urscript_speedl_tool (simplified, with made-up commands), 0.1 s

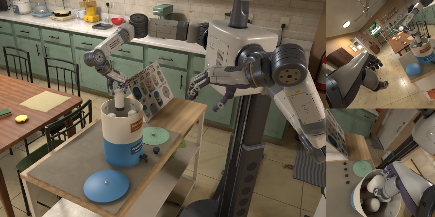R -197 609 1242, -3 100 9, 94 0 33, 25, tips 15 19 124, 15 73 125, 6 45 63, -10 43 56, -22 42 51. L 123 344 665, -37 91 17, 83 41 -39, 50, tips 15 -14 125, 21 -79 125, 4 -79 125, -13 -80 121, -27 -82 110. Base. Camera 1776, 1 49 87, 100 -3 0

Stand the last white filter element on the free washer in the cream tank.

right: speedl(in_tool([-0.027, 0.001, 0.150, 0.06, 0.25, -0.01]), a=5)
right: rq_move(226)
right: set_thumb([0.000, 0.000, 0.000])
right: set_index([0.000, 0.000, 0.000])
right: set_middle([0.000, 0.000, 0.000])
right: set_ring([0.000, 0.000, 0.000])
right: set_little([0.000, 0.000, 0.000])
left: speedl(in_tool([0.000, 0.000, 0.000, 0.00, 0.00, 0.00]), a=5)
left: rq_move(123)
left: set_thumb([0.000, 0.000, 0.000])
left: set_index([0.000, 0.000, 0.000])
left: set_middle([0.000, 0.000, 0.000])
left: set_ring([0.000, 0.000, 0.000])
left: set_little([0.000, 0.000, 0.000])
set_base([0.000, 0.000, 0.00])
